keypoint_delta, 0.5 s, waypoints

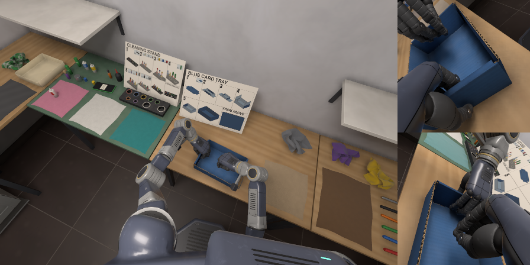R 160 917 335, -15 98 15, -70 -21 68, 0, tips 15 47 122, 23 51 126, 4 45 123, -13 51 121, -28 53 109. L 58 981 422, 3 100 -2, -88 3 47, 5, tips 16 -40 123, 21 -59 126, 4 -60 124, -12 -61 121, -27 -61 109. Base. Camera 1004, 4 86 50, 100 -5 0

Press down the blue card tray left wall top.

R468483481502499517514496525t504526485i496481491m500496498l500500500 L500503500503499497495500502t501490497i499512496m500505499r500499500l500500500 B500500500
